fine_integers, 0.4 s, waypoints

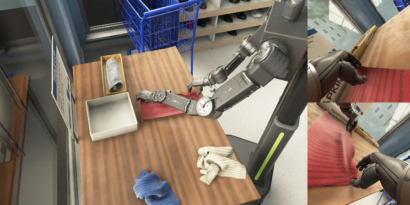R 402 12 822, 17 2 -98, 98 8 17, 34, tips 13 16 104, 18 63 106, 4 63 105, -11 63 102, -23 64 92. L 653 185 823, 40 -8 -91, -90 16 -41, 31, tips 13 -18 105, 18 -61 105, 4 -61 106, -11 -61 102, -23 -62 92. Base. Camera 128 1064 1906, 31 -60 -74, -90 -43 -3
40184,1150,82223,20416,22236,1977,3438,1258,1582,10421,1783,6310,10578,368,6252,10524,-1068,6348,10207,-2349,6448,9160,65292,18508,82295,-18233,21771,-4684,3078,1261,-1760,10459,1771,-6099,10505,353,-6097,10553,-1077,-6099,10203,-2341,-6241,9158,0,0,0

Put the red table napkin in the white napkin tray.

42376,-905,82648,20416,22236,1977,3412,1256,1586,10421,1783,6379,10579,297,6177,10603,-1065,6355,10204,-2342,6455,9157,67240,16607,82868,-18209,21785,-4690,3100,1247,-1710,10478,1767,-6105,10503,356,-6090,10556,-1061,-6142,10167,-2334,-6248,9155,-6,-2,-4
